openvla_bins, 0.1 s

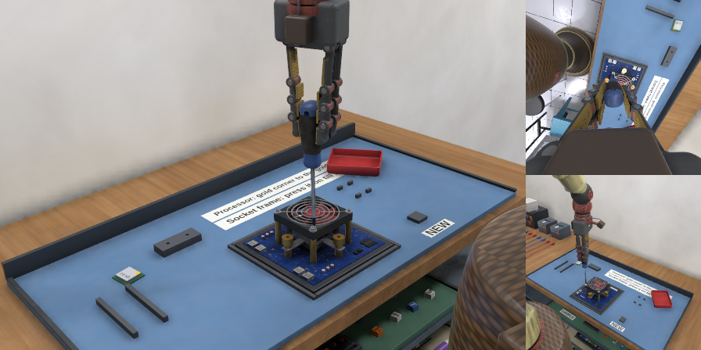R 71 -74 917, 4 90 44, -86 -19 47, 31. Camera 596, -4 -90 -43

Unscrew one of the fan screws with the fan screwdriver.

128 128 128 129 164 146 42
